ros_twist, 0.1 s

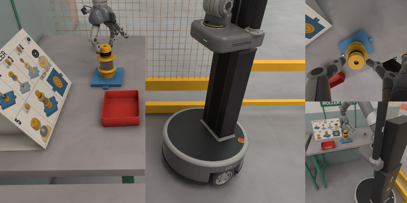R 652 33 1030, 0 1 -100, -80 -60 0, 60, tips 0 -43 176, 30 124 157, 0 41 178, -30 122 159. Camera 850 1088 1490, -31 -75 -59, -93 37 1

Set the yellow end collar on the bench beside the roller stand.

twist: {linear: {x: 0.001, y: 0.001, z: -0.004}, angular: {x: -0.03, y: -0.01, z: -2.03}}
gripper: {position: 0.041}
thumb: {thumb_x: 0.000, thumb_y: 0.011, thumb_z: 0.000}
index: {index_x: 0.000, index_y: 0.000, index_z: 0.000}
middle: {middle_x: 0.000, middle_y: -0.026, middle_z: -0.005}
ring: {ring_x: 0.000, ring_y: -0.012, ring_z: 0.011}
